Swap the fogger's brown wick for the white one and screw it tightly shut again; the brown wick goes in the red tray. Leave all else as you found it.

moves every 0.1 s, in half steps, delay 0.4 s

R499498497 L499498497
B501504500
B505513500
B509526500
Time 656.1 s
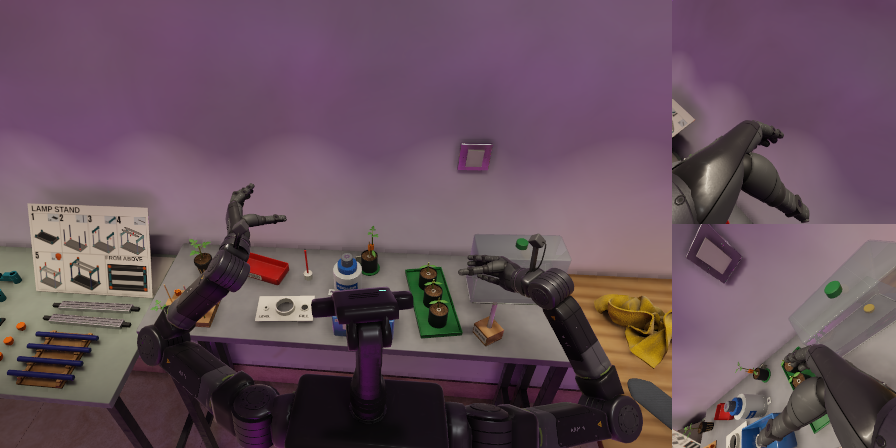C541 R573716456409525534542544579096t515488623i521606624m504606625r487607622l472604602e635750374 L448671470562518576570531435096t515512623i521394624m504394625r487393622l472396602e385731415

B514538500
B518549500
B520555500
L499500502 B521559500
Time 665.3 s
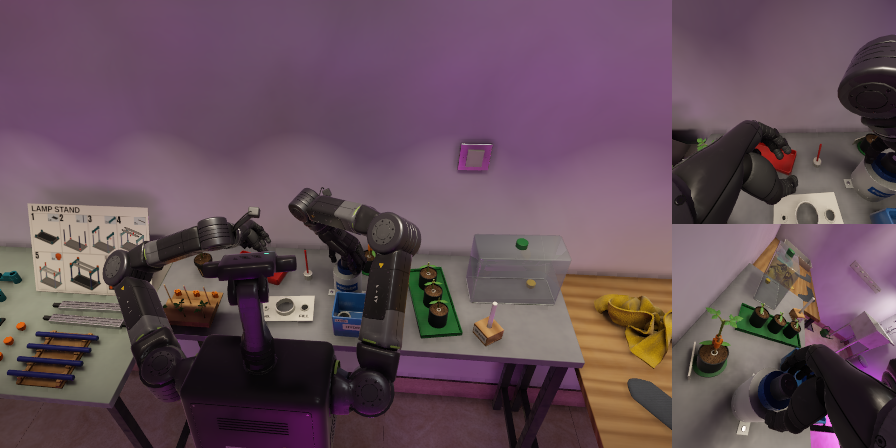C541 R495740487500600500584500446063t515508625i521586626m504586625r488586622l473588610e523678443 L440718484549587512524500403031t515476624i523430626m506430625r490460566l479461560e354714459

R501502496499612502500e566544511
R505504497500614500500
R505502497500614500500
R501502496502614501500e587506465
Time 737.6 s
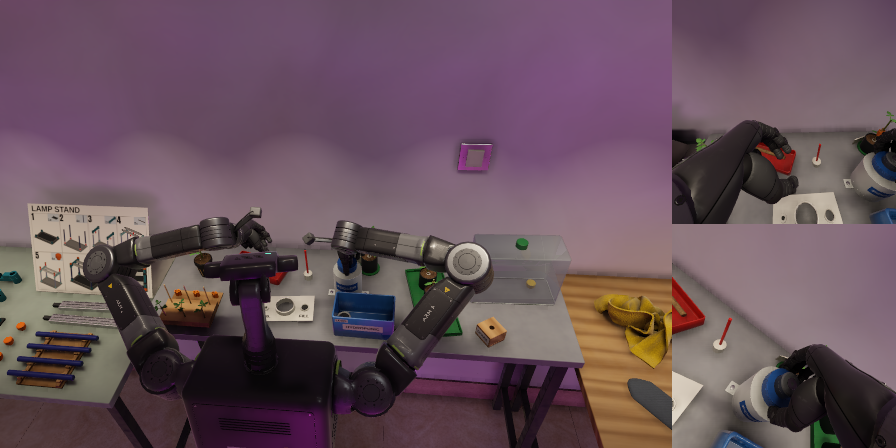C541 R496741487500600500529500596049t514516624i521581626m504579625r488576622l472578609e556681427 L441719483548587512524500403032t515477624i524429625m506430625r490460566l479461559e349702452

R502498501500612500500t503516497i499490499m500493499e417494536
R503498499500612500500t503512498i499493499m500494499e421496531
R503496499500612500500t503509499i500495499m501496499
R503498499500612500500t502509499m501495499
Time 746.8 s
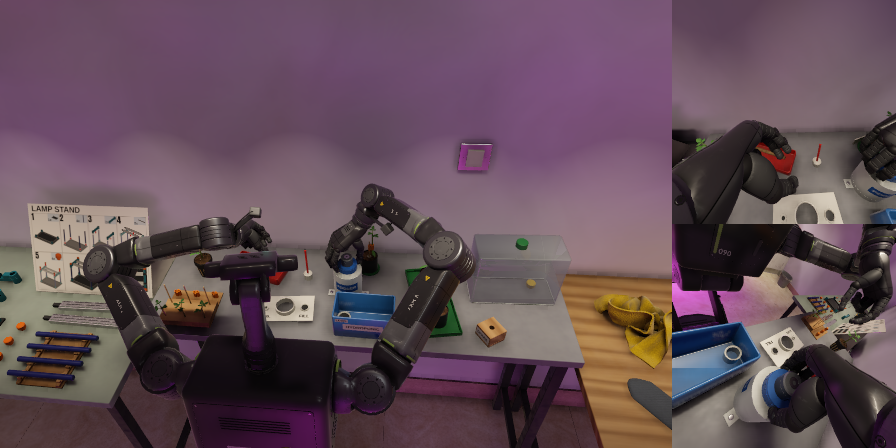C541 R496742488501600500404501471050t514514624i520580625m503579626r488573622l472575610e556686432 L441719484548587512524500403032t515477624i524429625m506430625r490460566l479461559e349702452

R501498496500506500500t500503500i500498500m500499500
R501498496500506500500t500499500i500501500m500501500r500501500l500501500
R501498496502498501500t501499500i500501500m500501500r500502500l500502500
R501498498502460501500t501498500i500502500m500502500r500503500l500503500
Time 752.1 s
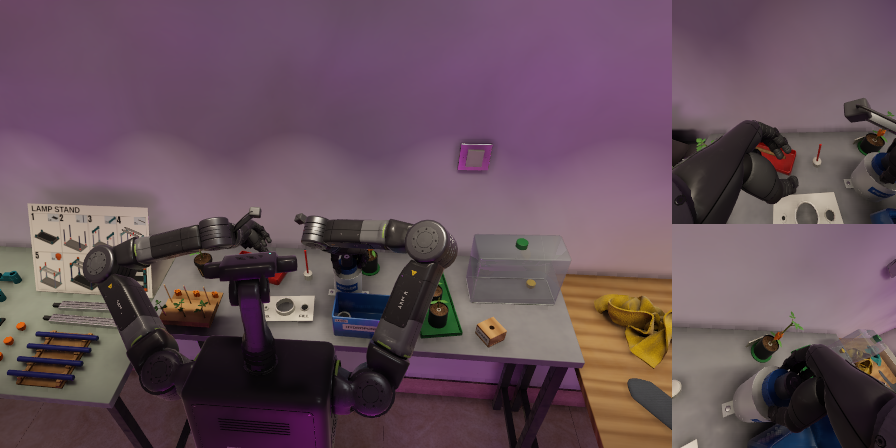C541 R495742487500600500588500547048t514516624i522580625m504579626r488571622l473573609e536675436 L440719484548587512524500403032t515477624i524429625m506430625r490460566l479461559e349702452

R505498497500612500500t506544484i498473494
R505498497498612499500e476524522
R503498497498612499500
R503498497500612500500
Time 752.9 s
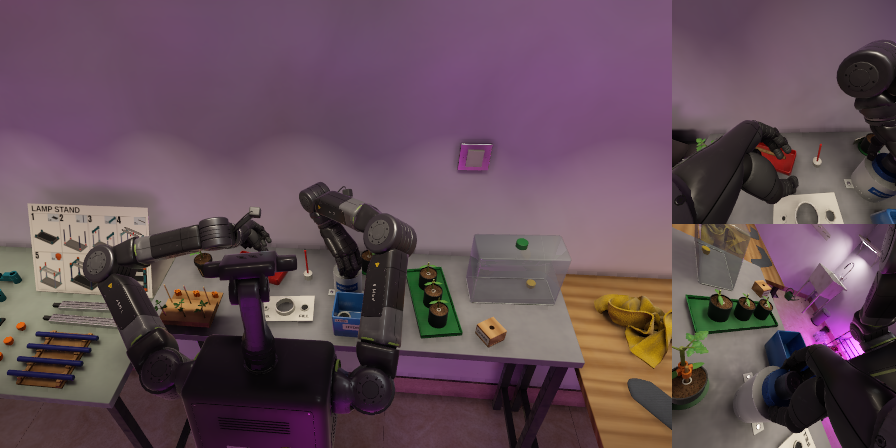C541 R495743488501600500539500408049t514516624i521580625m503579626r488571622l473573609e523683447 L440719484548587512524500403032t515477624i524429625m506430625r490460566l479461559e349702452

R502498494499546502500
R501498496499544502500
R501496496499536502500
R501496496499528502500t506543485m501484496
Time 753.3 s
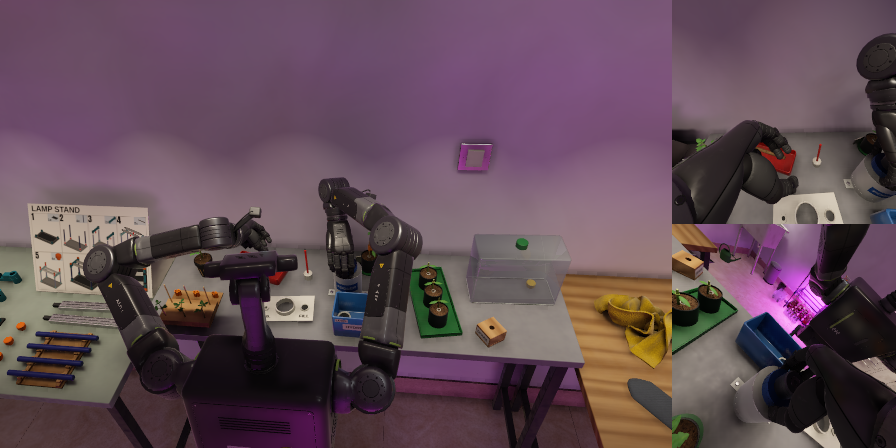C541 R496743488501600500503500400049t514516624i521580625m503579626r488571622l473573609e527684447 L440719484548587512524500403032t515477624i524429625m506430625r490460566l479461559e349702452

R501496496501522503500
R501496496501518503500e521510499
R501498496499516502500
R501498496499518502500
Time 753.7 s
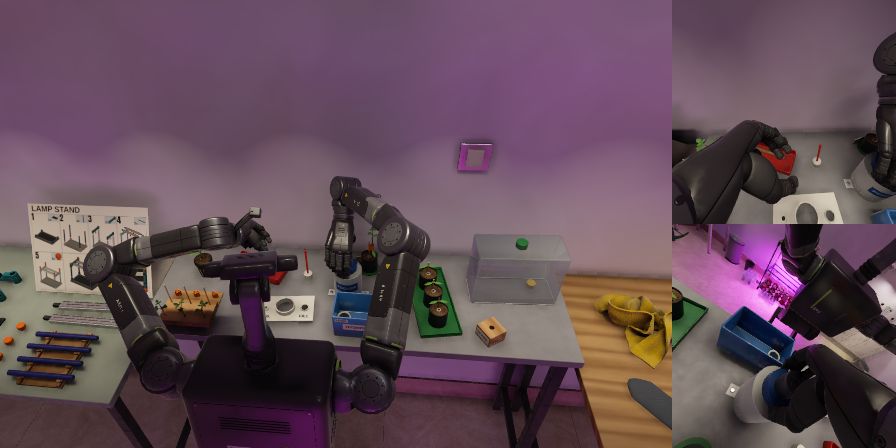C541 R496743488501600500475500403049t514516624i521580625m503579626r488571622l473573609e531684445 L441719484548587512524500403032t515477624i524429625m506430625r490460566l479461559e349702452

R501496496499518502500e518508497
R501496496501518503500
R501496496501518503500
R499496496499518502500
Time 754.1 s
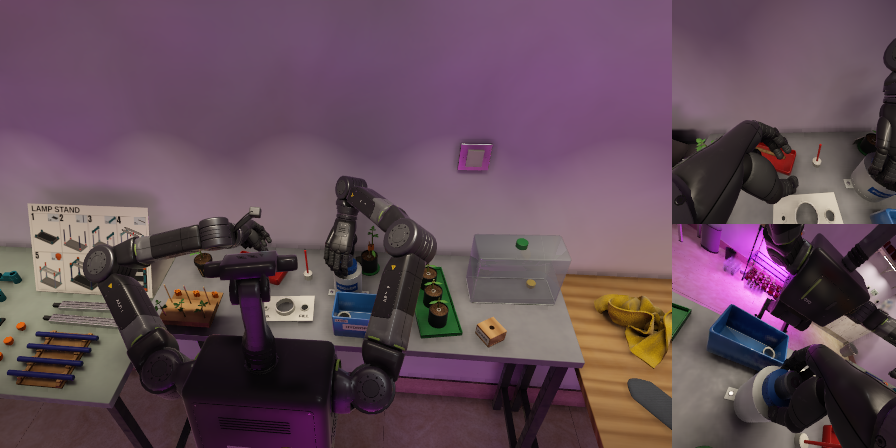C541 R496743488501600500463500407049t514516624i521580625m503579626r488571622l473573609e534685445 L440719484548587512524500403032t515477624i524429625m506430625r490460566l479461559e349702452

R499496496499518502500
R499496496499518502500
R499496496501518503500t510542485i499475494e521508494
R499496497501520503500
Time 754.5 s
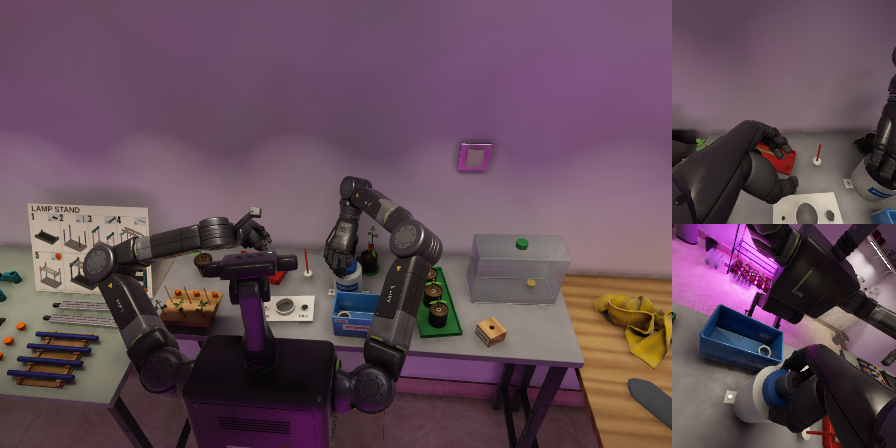C541 R496743488501600500451500413048t513516624i521580625m503579626r488571622l473573609e537686443 L441719484548587512524500403032t515477624i524429625m506430625r490460566l479461559e349702452

R499496497501520503500
R499496497501518503500
R499496497501518503500t512542486
R499496497499520502500
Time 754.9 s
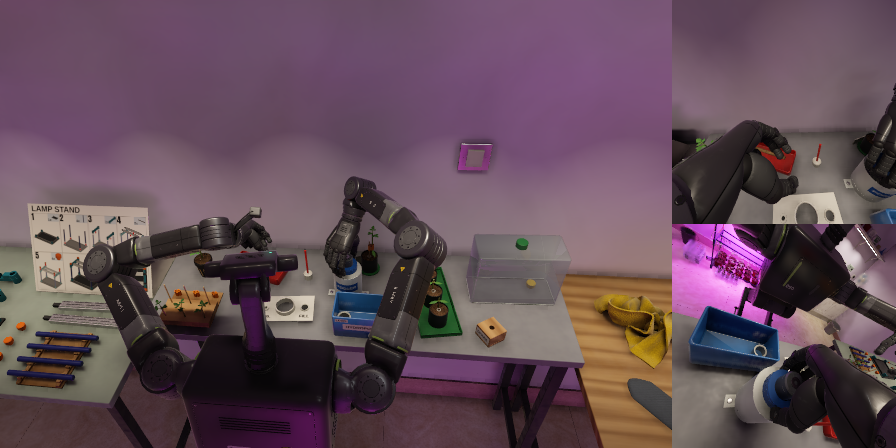C541 R496743487501600500442500418048t511516624i522579625m504579626r488571622l473573609e541686442 L441719484548587512524499403032t515477624i524429625m506430625r490460566l479461559e349702452

R499496497500518500500t514542486i497475494
R499496497500514500500t515542486e513508498
R499496497502510501500t516541486i496476494
R499496497501508503500
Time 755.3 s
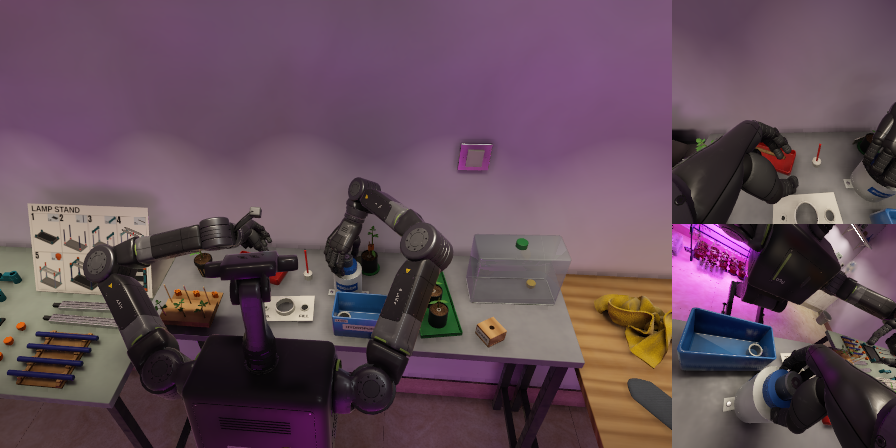C541 R496743487500600499432500427048t510516624i523579625m504579626r488571622l473573609e543686441 L441719484548587512524500403032t515477624i524429625m506430625r490460566l479461559e349702452

R499496497502510501500
R498496499500510500500t516542486
R498496499500510500500
R498496499500510500500
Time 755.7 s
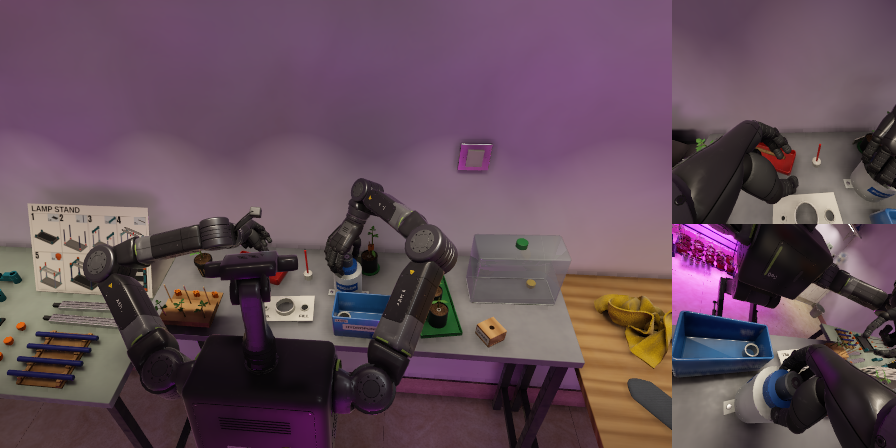C541 R496743487501600500428500430048t511516624i522579625m504579626r488571622l473573609e545687440 L441719484548587512524500403032t515477624i524429625m506430625r490460566l479461559e349702452

R498496499500510500500t516542485e509506497
R498496499500512500500e511508497
R498496499501512503500
R498496499502512501500t516543485
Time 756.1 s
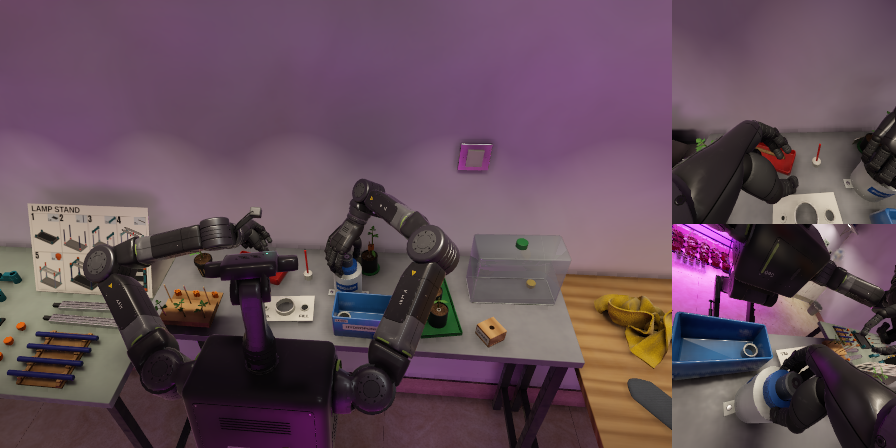C541 R496743487501600500426500433048t512516624i522579625m504579626r488571622l473573609e546687439 L441719484548587512524500403032t515477624i524429625m506430625r490460566l479461559e349702452

R499498497500500500500
hold
hold
R499498497500504500500
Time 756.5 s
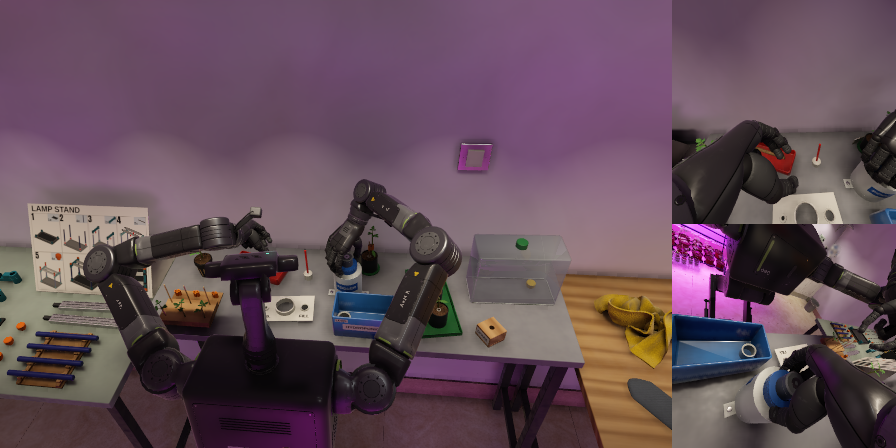C541 R496743487500600500423500436048t513516624i522579625m504579626r488571622l473573609e548688439 L441719484548587512524500403032t515477624i524429625m506430625r490460566l479461559e349702452

hold
Rt511532492i498482497m501489498
R499498497500502500500t503509499i499495499m500497499
R499498497500498500500t500499500i500501500m500501500r500501500l500501500
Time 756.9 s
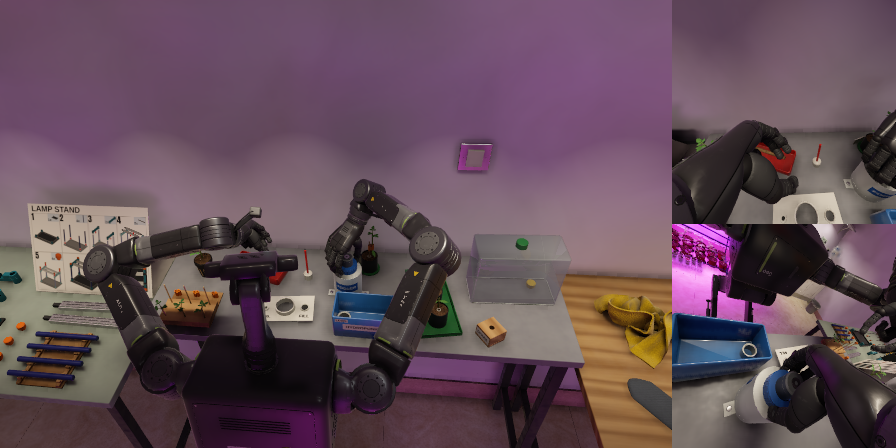C541 R496743487501600500425500433049t515515624i522579625m504579626r488571622l473573609e547688440 L441719484548587512524500403032t515477624i524429625m506430625r490460566l479461559e349702452

R499496497500496500500t500499500i500502500m500501500r500502500l500502500
R501490498500496500500t501499500i500502500m500502500r500503500l500503500
R501472498t501499500i500502500m500503500r500503500l500503500
R501450498t500494499i500506500m500506500r500508500l500508500
R499430497t500490499i499511500m500510499r500514500l500515500
R502420494504500501500t500492500r500514500
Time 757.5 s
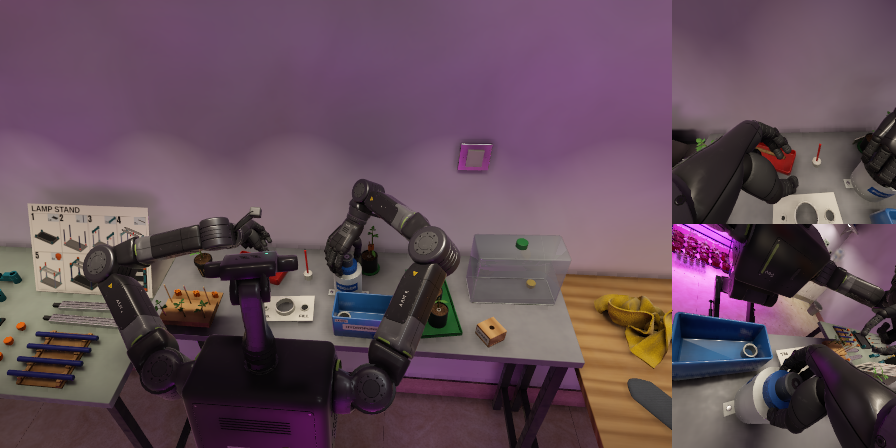C541 R496743487501600499427500432053t514512624i522581625m504580626r487573622l473575609e546688440 L441719484548587512524500403032t515477624i524429625m506430625r490460566l479461559e349702452

R511422480513500500500i499504500m500504500
R524428464521500499500t500500501i500499500m500499500l500502500e533458443
R534442448530500497500t500501500i500497500e553458421
R541454440536500499500i500498500e566468408
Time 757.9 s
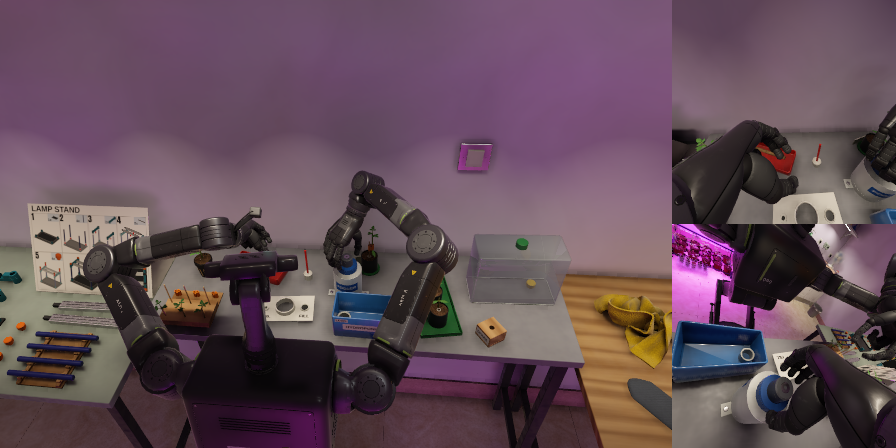C541 R496732487500600500427500431069t515505624i521590626m504588625r487584622l472588609e545684439 L441719484548587512524500403032t515477624i524429625m506430625r490460566l479461559e349702452

R541462438538500500500e575488406
R540464442536500499500e574512421
R533470452530500499500e563526443
R524476464521500499500e546528460
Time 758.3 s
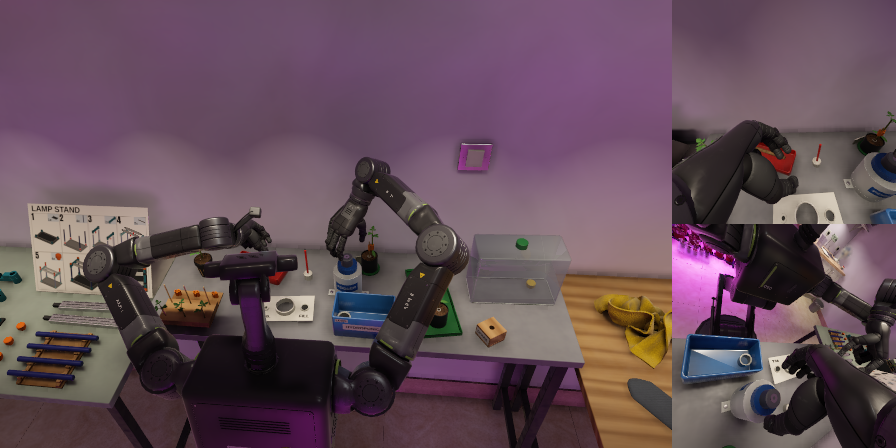C541 R502718479501598520428515433070t515504624i521590625m504589625r487590622l473590609e554676424 L441719484548587512524500403032t515477624i524429625m506430625r490460566l479461559e349702452

R513486479511500499500
hold
R499498497
hold
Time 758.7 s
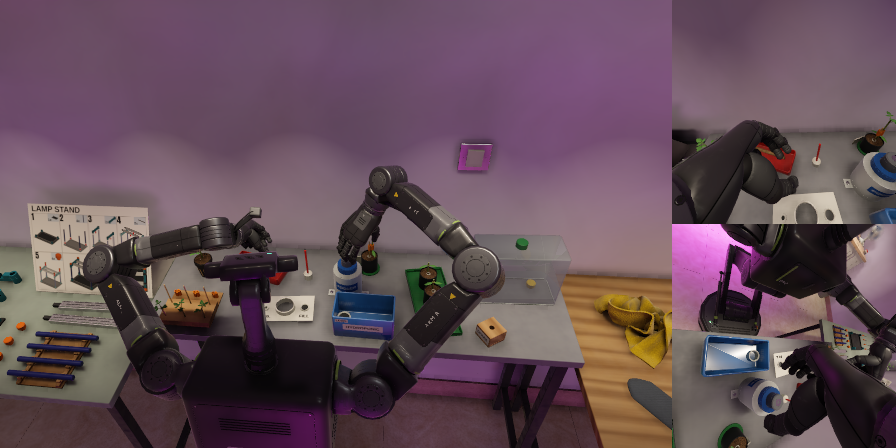C541 R509712470502591541428529437070t515504624i521589625m504589625r487590622l473590609e567680410 L441719483548587512524500403032t515477624i524429625m506430625r490460566l479461559e349702452

hold
hold
hold
R499496497
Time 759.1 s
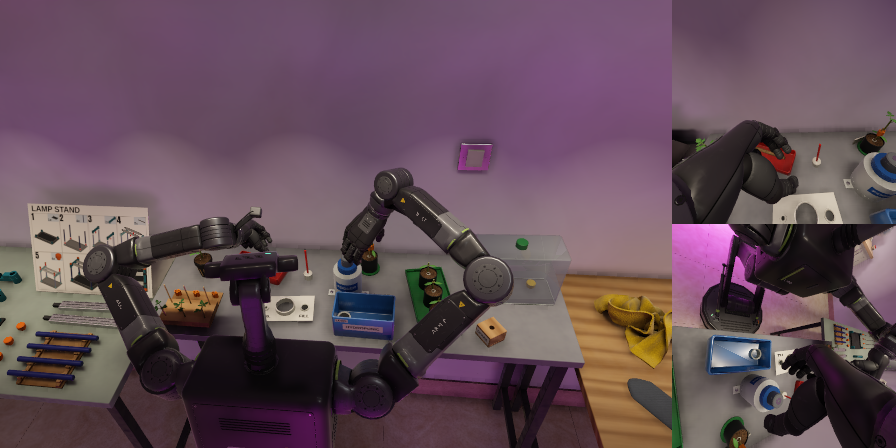C541 R509711469502591542428530438070t515504624i521589625m504589625r487590622l473590609e568680409 L441719484548587512524499403032t515477624i524429625m506430625r490460566l479461559e349702452

hold
hold
hold
hold
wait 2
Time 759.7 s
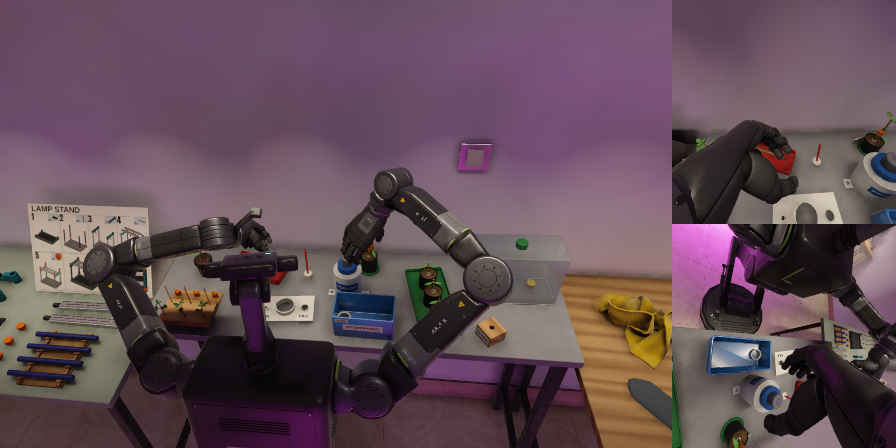C541 R509711469502591542428530438070t515504624i521589625m504589625r487590622l473590609e568680410 L441719484548587512524500403032t515477624i524429625m506430625r490460566l479461559e349702452

hold
hold
hold
hold
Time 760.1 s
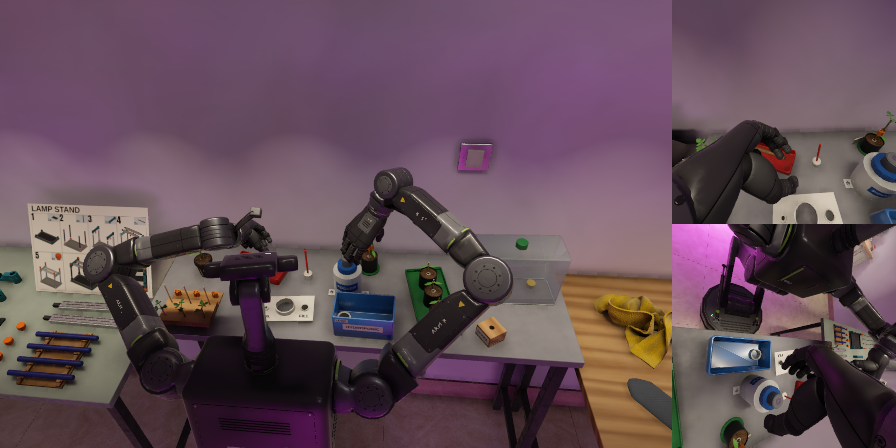C541 R509711469502591542428530438070t515504624i521589625m504589625r487590622l473590609e568680409 L441719484548587512524500403032t515477624i524429625m506430625r490460566l479461559e349702452

hold
hold
hold
hold
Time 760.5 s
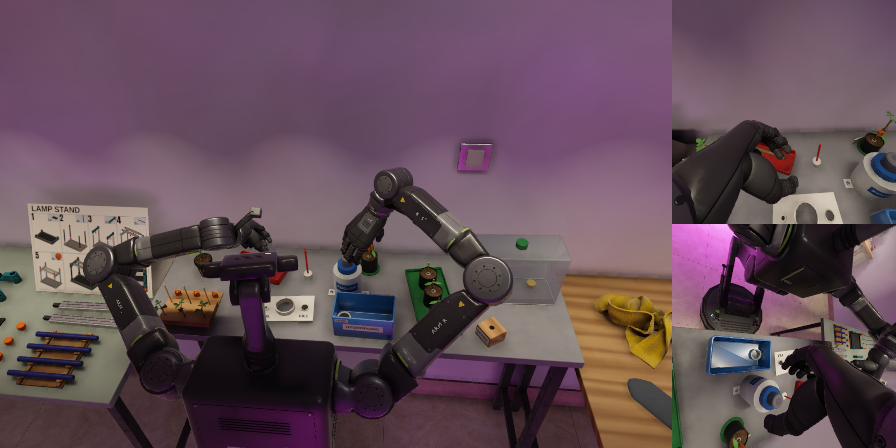C541 R509711469502591542428530438070t515504624i521589625m504589625r487590622l473590609e568680409 L441719484548587512524500403032t515477624i524429625m506430625r490460566l479461559e349702452

done
